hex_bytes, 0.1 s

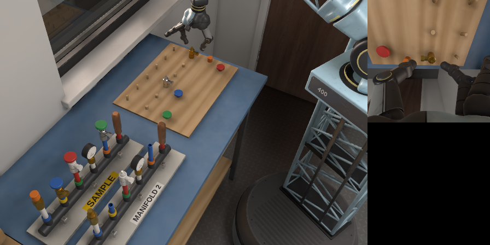R 72 1057 1392, -4 100 2, -87 -4 49, 60, tips 0 -43 176, 30 125 157, 0 40 178, -30 123 159. Base. Camera 1154, 2 75 66, 100 -2 0

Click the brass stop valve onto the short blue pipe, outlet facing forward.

7FA7F887D8008008009AD800800800800800800800800800800800800800800800
